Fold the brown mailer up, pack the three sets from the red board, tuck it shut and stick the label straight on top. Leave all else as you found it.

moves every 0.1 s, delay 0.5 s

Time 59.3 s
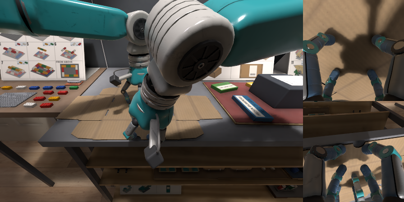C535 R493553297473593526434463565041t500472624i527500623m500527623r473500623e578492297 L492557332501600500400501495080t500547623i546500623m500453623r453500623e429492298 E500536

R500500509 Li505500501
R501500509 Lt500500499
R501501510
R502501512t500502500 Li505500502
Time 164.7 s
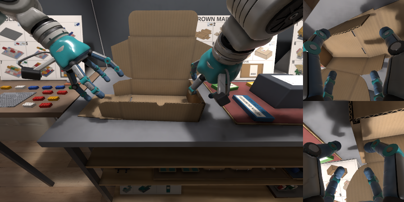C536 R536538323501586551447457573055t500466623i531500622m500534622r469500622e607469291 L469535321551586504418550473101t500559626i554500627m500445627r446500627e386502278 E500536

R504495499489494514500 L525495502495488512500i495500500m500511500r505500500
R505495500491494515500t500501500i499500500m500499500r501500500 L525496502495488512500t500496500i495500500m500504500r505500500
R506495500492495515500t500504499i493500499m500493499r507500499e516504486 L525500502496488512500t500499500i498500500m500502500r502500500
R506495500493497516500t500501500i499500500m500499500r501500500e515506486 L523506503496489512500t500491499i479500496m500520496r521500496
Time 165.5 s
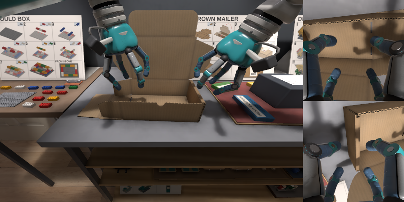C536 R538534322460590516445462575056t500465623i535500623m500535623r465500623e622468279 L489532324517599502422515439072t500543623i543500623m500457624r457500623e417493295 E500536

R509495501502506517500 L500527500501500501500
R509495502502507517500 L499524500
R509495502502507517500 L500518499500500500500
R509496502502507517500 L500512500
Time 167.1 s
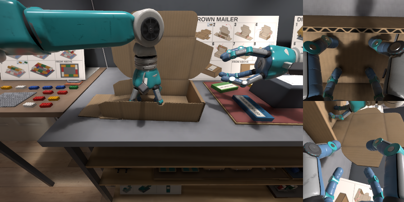C535 R553526333409518538522444580060t500463623i536500623m500537623r463500623e634506250 L496556326500600500427500431067t500540623i540500622m500460623r460500623e431500294 E500536

hold
hold
hold
R501501501 Lm500498501
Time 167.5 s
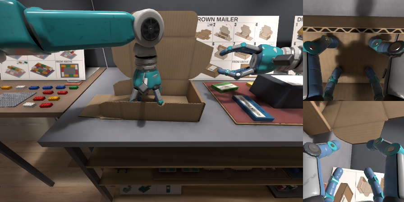C535 R557526343411517542529449581060t500463623i537500623m500537623r463500623e631509253 L496556326500600501427500431067t500540623i540500622m500460623r460500623e431501294 E500536

hold
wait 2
R500499514 L499513499
R500499527 L498514499r498500502
R498499532 L498515499m500498501
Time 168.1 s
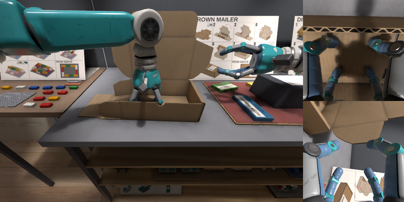C535 R557526343411517543529449581060t500463623i537500623m500537623r463500623e631509253 L496556326500600500427501431067t500540623i540500623m500460623r460500623e431501294 E500536

R496499529t500496500i504500500m500504500r496500500 L497516498
R489498521500498500500t500494500i506500500m500506500r494500500 Li502500502
R481498512500497500500
R476498505500496500500 Lm500497501
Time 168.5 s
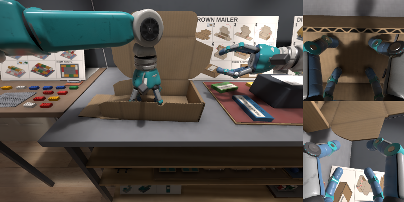C535 R557526349411517543529449581060t500463623i537500623m500537623r463500623e628510258 L496556326501600500427501431067t500540623i540500623m500460623r460500623e431501294 E500536

R477498500500495499500t500497500i504500500m500504500r496500500
R483498487501492499500t500497500i504500500e500497503
R488498475502489499500r497500500
R487497470505487499500t500498500
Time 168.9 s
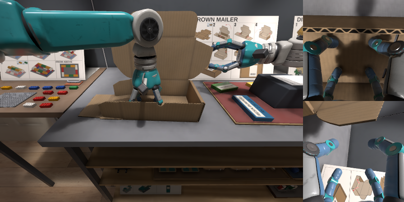C535 R552525357410517540527449582070t500458623i541500623m500542623r459500623e621510266 L496556326501600501427501431067t500540623i540500623m500460623r460500623e431501294 E500536

R482496474509487498500t500504500i496500500m500496500r504500500
R475496484511489497500t500505500i495500500m500495500r505500500
R471498492511492498500t500507500i491500500m500491500r509500500 Lr497500501
R469499500509495499500t500511501i488500500m500488500r512500500
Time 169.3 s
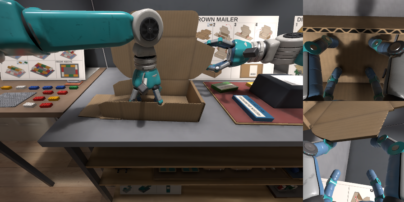C535 R544525351406517530517447583075t500456623i545500623m500545623r455500623e620510268 L496556326501600501427501431067t500540623i540500623m500460623r460500623e431501294 E500536

R467501505506497499500t500510501i489500501m500488500r512500500 Lm500496500
R466502507503499499500t500510501i491500502m500488500r512500500 Li503500502
R469502505t500513500i493500502m500488500r512500500e486501511 Lt500499500
R476502502t500514499i496500503m500488500r512500500 Li508500502r501500501
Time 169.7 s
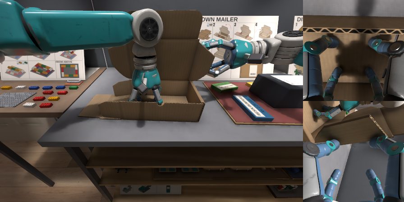C535 R537523344403518519503436577065t500463622i540500623m500542623r458500623e619511267 L496556326501600501427501431067t500540623i540500623m500460623r460500623e430501294 E500536

Rt500505499i503500504m500495500r506500500 Li511500503r503500501
R486501498t500499499i506500505m500494500r506500500 Lt500497500i514500503m500498501r505500501
Rt500509497i504500503m500492497r508500497 Li515500503r506500501
Ri504500503m500492496r508500496 Lt500496500i517500503r507500501
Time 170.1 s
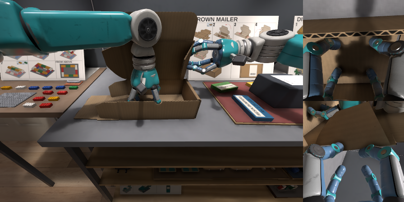C535 R528523346403518517500431572041t500471624i515500620m500526623r474500623e612512273 L495556327500600501428500431070t500542623i534500622m500459623r455500623e430501294 E500536

Li519500503r508500501
Lt500495500i520500502r509500500
Li522500502m500499501r510500500
Li524500502r511500500
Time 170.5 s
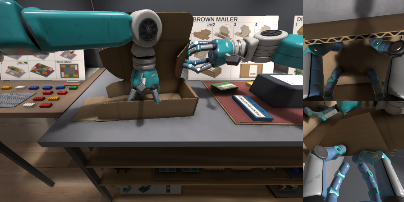C535 R527523346403517517500431572029t500475624i506500617m500517623r483500623e612512273 L495557327499600501428500431070t500542623i533500622m500459623r455500623e430501294 E500536

Lt500494500i525500502r512500500
Li525500502
R492501499i510500506m500500501r499500501 Li526500501r513500500
R496501499500499500500t500499500i518500508m500508503r491500503 Lm500499501r513500499
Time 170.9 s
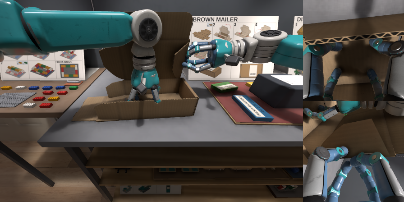C535 R526523346403517517500431572020t500478623i502500615m500512620r488500620e612512273 L495557327499600501428500431070t500542623i533500622m500459623r455500624e430501294 E500536

R500501499500498500500t500485500i534500509m500523504r476500504 Li527500500r514500499
R504500499t500478501i541500509m500532503r468500503 Li525500500
R506499498500498501500t500476500i540500508m500527501r474500501 Li523500500m500499501r512500499
R505498497500497501500t500482498i546500503r484500499 Lr508500499
R503498497500496500500t500488498i545500500 Li513500500r505500499
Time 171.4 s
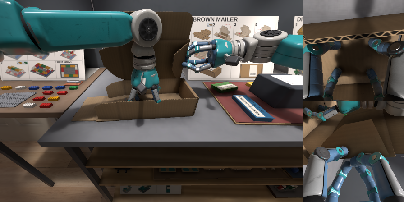C535 R526523346403517517500431572020t500479623i502500615m500512620r488500620e612512273 L495556327499600501428500431068t500540623i536500622m500459623r456500624e430501294 E500536

R502499497500495500500i544500498 Li507500500r501500500
R500499496501495500500t500502501i540500496 Lt500496500i508500499m500500501r497500501
Rt500505501i536500495 Lt500493499i490500501m500508500r501500500
Ri532500495 Lt500487498i478500501m500515498r507500498
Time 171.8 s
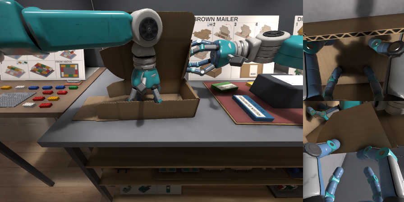C535 R530524346403517514498431572074t500455624i522500620m500542624r458500624e612512273 L496556326500600500427500432067t500540623i550500623m500460623r466500623e430501294 E500536

Rt500503500 Lt500481496i467500499m500523494r515500495
Rt500503500i524500496 Li468500498m500522494r514500495
Rt500503500i500500501m500496499r505500500 Lt500492499i474500499m500507498r503500499
Rt500507500i487500501m500490499r510500499 Lt500504502i478500500m500493503r492500503
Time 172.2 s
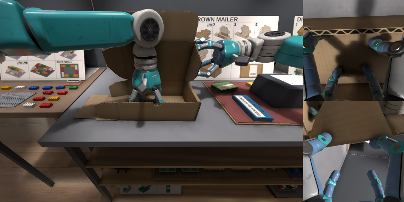C535 R532524346402517509495430572084t500449623i546500621m500547623r453500623e612511274 L496557326500600500426500433066t500541623i562500623m500461622r469500622e431501294 E500536

R497500499i486500501 Lt500510503i484500501m500486505r486500504
R499502504t500503500i490500501m500497500r503500500 Lt500511503i487500501m500487503r487500503
R501501510i498500501m500501501r499500501 Lt500512503i489500501m500488503r486500503
R507500511500501500500t500499500i501500500m500503500r497500501 Lt500511503i490500501m500489503r487500503
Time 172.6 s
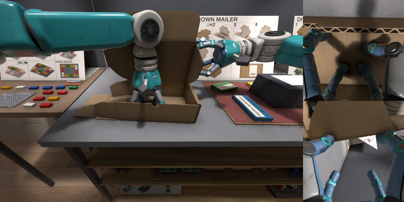C535 R532524346402517509495431572080t500453623i554500622m500547623r453500623e612511274 L497557325502600497426500433030t500525619i555500622m500482617r482500618e431502294 E500536

R512500509500503500500t500498500i503500500m500504500r497500500 Lt500511503i491500501m500490502r488500503
R517500505500504500500i504500500m500504500r496500500 Lm500490502r488500503
R520501500500505499500 Lt500510503i491500501
R524501493500505499500t500499500e522498482 Li492500501m500491502
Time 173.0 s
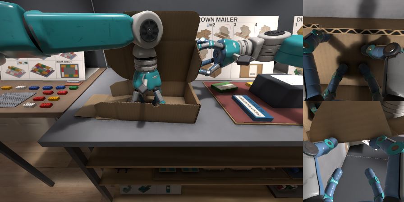C535 R532523346402517508494430571067t500458623i540500623m500539623r461500622e611511275 L497557325502600498426501432040t500527620i555500622m500474620r476500619e431501294 E500536

R526500486500505500500 Lt500510503r490500503
R520500479500504500500 Lr490500503
R511500476 Lm500492503
R504500484
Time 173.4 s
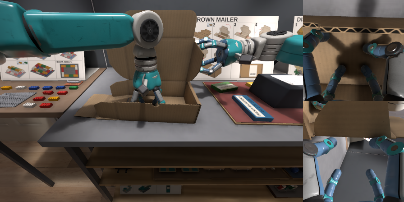C535 R537523349402517512497430572073t500456623i543500623m500543623r457500623e614511273 L497557325502600499426501432046t500529620i556500622m500470620r472500620e431501294 E500536

hold
hold
hold
hold
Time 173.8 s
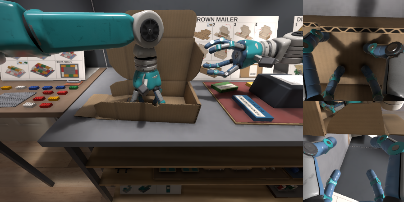C535 R547524341403518519501430571074t500456623i544500623m500544623r456500623e624511262 L497557325501600499426500432048t500530620i556500622m500468621r471500620e431501294 E500536

hold
hold
R499500502
hold
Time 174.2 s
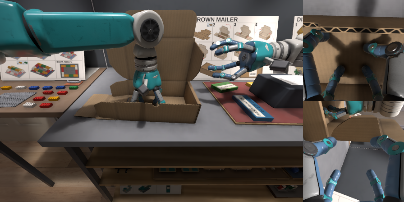C535 R547524338403518519501430571074t500456623i544500623m500544623r456500623e625511261 L497557325501600500426501432048t500530620i556500622m500469621r470500620e431501294 E500536

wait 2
R484500500
R468500499
R462500500e490503509
R466500501e490501510
R471500502e490502510
R475500502e490503509
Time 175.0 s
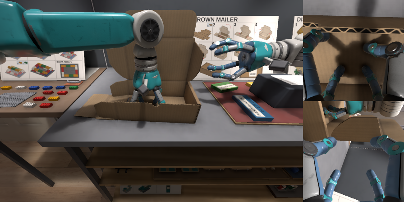C535 R547524339403518519501430571074t500456623i544500623m500544623r456500623e624511261 L497557325501600500426501432048t500530620i556500622m500469621r470500620e431501294 E500536

R485500502e494501505
R494500502500501500500e498500502
Ri501500500
hold
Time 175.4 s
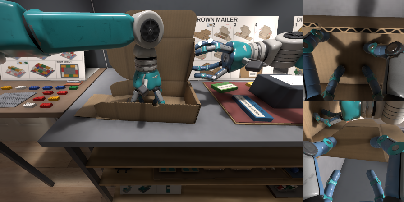C535 R530524338403517518501430571074t500456623i544500623m500544623r456500623e619513266 L497557325501600500426501432048t500530621i556500622m500469621r470500620e431501294 E500536

R499500502t500504500i496500500m500496500r504500500
R496500506t500505500i495500500m500495500r505500500
R492500510t500509500i491500500m500491500r509500500
R490500510t500512500i488500500m500488500r512500500
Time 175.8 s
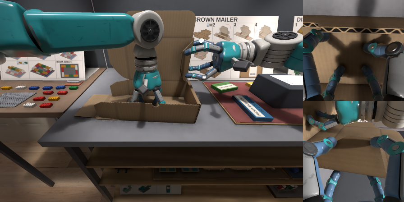C535 R527524338403517519502430571074t500456623i544500623m500544623r456500623e618513267 L497557325501600500426501432048t500530621i556500622m500469621r470500620e431501294 E500536

R490500508t500512500i488500500m500488500r512500500
R491501506t500512500i488500500m500488500r512500500
R492500505t500512500i488500500m500488500r512500500
R494500503t500510500i499500500m500499500r512500500
Rt500508496i488500495m500487494r512500495
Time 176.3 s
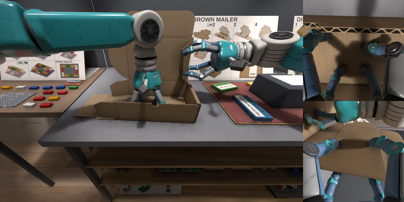C535 R525524340403517519502430571061t500463623i539500623m500537623r462500623e615513270 L497557325501600500427501432048t500530621i556500622m500469621r470500620e431501294 E500536

Rt500515490i476500487m500474485r522500486
Rt500517488i472500484m500471482r525500483
Rt500508495i487500494m500488494r513500492
Rt500508497i484500492m500487494r515500492 L494514502
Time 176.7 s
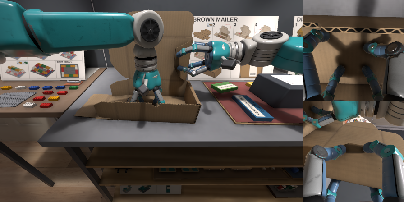C535 R521524342403517519502430571034t500477624i526500623m500525624r476500623e613513272 L497557325501600500427501432048t500530621i556500622m500469621r470500620e431501294 E500536

Rt500510496i481500490m500484492r518500490
Rt500512494i478500487m500480489r521500487
Rt500507497i484500492m500487494r514500492
Ri485500492m500488494
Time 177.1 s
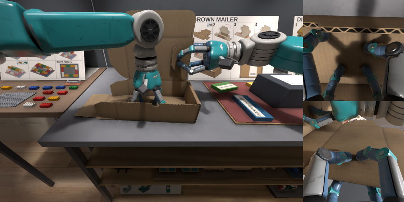C535 R521524342403517519502430571010t500488617i515500618m500512617r488500618e613513272 L497557325501600500426501432048t500530621i556500622m500469621r470500620e431501294 E500536

Ri485500491r513500492
Rt500509494i481499488m500485490r517500489
Rt500505497i488500493m500491495r510500494
Rt500502499i496500498m500497498r504500498
Rt500499500i501500500m500501500r499500500
Rt500498500i502500500m500502500r498500500
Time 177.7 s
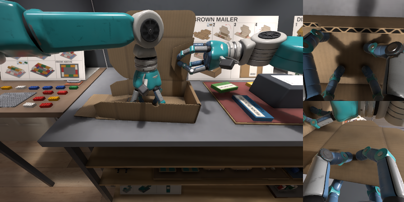C535 R521524342403517519501430571010t500488619i515500619m500512619r488500619e613513272 L497557326501600500426501432048t500530621i556500622m500469621r470500620e431501294 E500536

Rt500497500i504500500m500503500r497500500
Rt500496500i505500500m500504500r496500500
hold
Rt500497500
R501500501t500493502i505500502m500507502r494500501
R509500499t500483503i514500503m500517503r486500502
R518499497t500483503i518500503m500520503r486500502
R525499496t500490502i518500502m500514502r489500502
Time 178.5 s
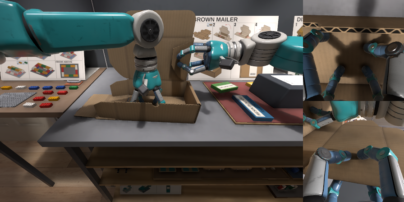C535 R521524342403517519502430571018t500485619i519500619m500516619r484500620e613513272 L497557326501600500427501432048t500530621i556500622m500469621r470500620e431501294 E500536

R529500495i514500502m500505501
R534500494i506500501m500499500r497500501e518496484
R536500493i496500500m500498500e518494484
R524499496i492500499
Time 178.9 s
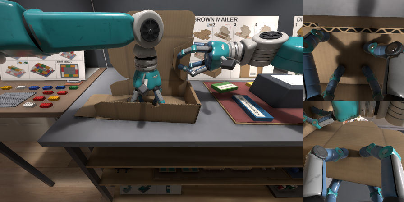C535 R524524341403517519502430571041t500472621i528500621m500527622r475500621e615513270 L497557326501600500427501432048t500530621i556500622m500469621r470500620e431501294 E500536

Rr499500500
Ri496500500
hold
hold
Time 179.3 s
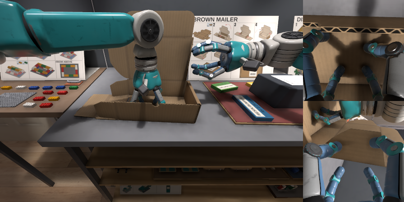C535 R535524339403517519502430571056t500466623i543500624m500535623r467500623e621512265 L497557326501600500427501432048t500530621i556500622m500469621r470500620e431501294 E500536

R497501486498497493500
R495501471498495486500 L494513502
R494501465498494483500 L494505501500500502500
R493501466497494483500 L494495500
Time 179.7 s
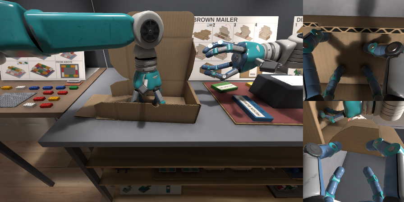C535 R541524337403517519502430571054t500466623i535500623m500534623r466500623e623511262 L497557326501600500427501432049t500530621i556500622m500469621r470500620e431501294 E500536

R491500469497494483500 L495483499500501501500i495500501r493500502
R488500471498495482500e507466510 L497470498501502500500
R485499479498496482500 L495459497501503498500t500503500m500496500r497500500
R482499488498498482500 L491454497500505497500t500506500i499500500m500494500r494500500
